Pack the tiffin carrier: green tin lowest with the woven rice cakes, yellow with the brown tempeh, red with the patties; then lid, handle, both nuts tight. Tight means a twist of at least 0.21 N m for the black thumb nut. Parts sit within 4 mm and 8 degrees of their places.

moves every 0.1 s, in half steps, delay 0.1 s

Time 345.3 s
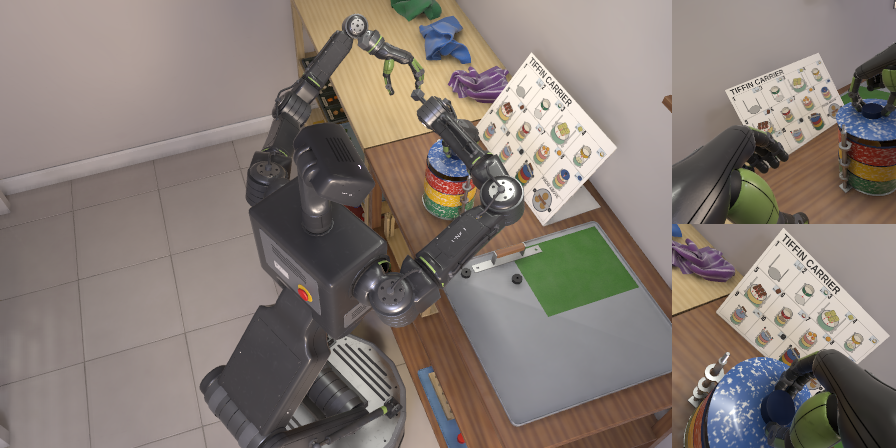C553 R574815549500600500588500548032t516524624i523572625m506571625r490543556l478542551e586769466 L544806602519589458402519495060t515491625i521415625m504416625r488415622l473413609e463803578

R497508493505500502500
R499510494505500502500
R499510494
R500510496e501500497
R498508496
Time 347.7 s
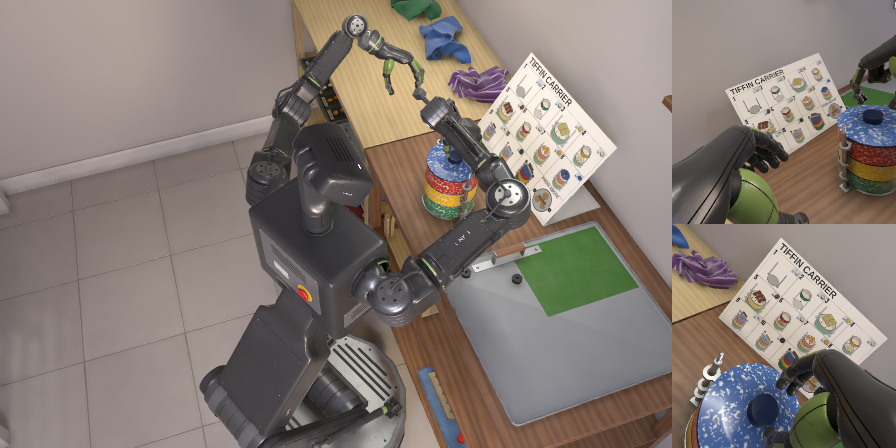C553 R574809547498600504585500553041t515521624i524576625m506577625r490541565l479539559e588768462 L544806602519589458402519495060t515491625i521415625m504416625r488415622l473413609e463803578

R527492436500466500500t500498500i500499500m500498500r500500501l500500501
R529500435500464500500t500505500i500497500m500498500r499500500l501500500e541512419
R527506436498464501500t500496500i500501500r500500501e536514417
R527512436498464501500t500497500
R528516438500464500500i500501500
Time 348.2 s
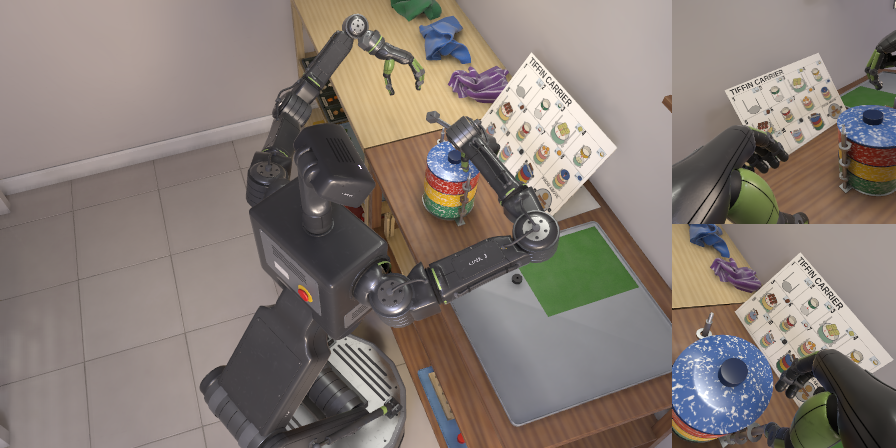C553 R582808530498600502564499577037t515522624i523574625m506574625r490540566l479539559e599769442 L545806602519589458402519495060t515491625i521415625m504416625r488415622l473413609e463803578

R529518440500464500500
R531520441500464500500
R531522441500464500500
R531524445500464500500
R531528450500464500500
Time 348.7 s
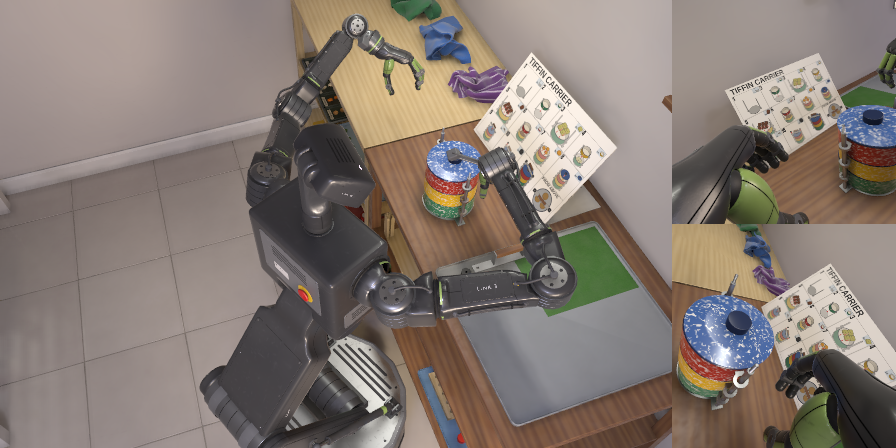C553 R590814515499600502535499594040t515520624i524574625m506574625r490540566l479539559e604778419 L544806602519589458402519495060t515491625i521415625m504416625r488415622l473413609e463803578

R532534454499464498500
R535536459499464498500e497528453
R534540463500462500500e496524460
R535544465500462500500
R536548467500464500500
